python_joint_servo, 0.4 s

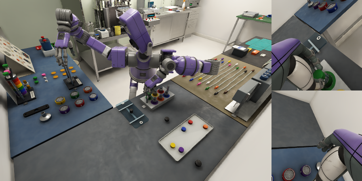R joints 54 118 23 91 -64 90 -169, 402 -418 307, 0 0 -100, 100 0 0, 96, tips 15 -12 123, 21 106 124, 4 106 125, -13 107 122. L joints 147 55 -86 136 98 -61 24, 387 51 73, 0 0 -100, -48 88 0, 17, tips 16 -31 124, 24 -63 125, 5 -63 125, -10 -43 56. Torso joints 252. Base. Camera 1085 0 672, -77 -5 -64, -7 100 1
right.servo_j([0.941, 2.061, 0.402, 1.580, -1.113, 1.576, -2.948])
right.gripper.move(0.096)
right.move_thumb(0.015, -0.012, 0.123)
right.move_index(0.021, 0.106, 0.124)
right.move_middle(0.004, 0.106, 0.125)
right.move_ring(-0.013, 0.107, 0.122)
left.servo_j([2.558, 0.956, -1.503, 2.374, 1.711, -1.065, 0.426])
left.gripper.move(0.017)
left.move_thumb(0.016, -0.031, 0.124)
left.move_index(0.024, -0.063, 0.125)
left.move_middle(0.005, -0.063, 0.125)
left.move_ring(-0.010, -0.043, 0.056)
torso.move(0.252)
base.move(0.000, 0.000, 0.000)

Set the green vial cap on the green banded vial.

left.servo_j([2.560, 0.955, -1.503, 2.378, 1.705, -1.066, 0.439])
left.move_thumb(0.015, -0.030, 0.124)
left.move_index(0.024, -0.064, 0.126)
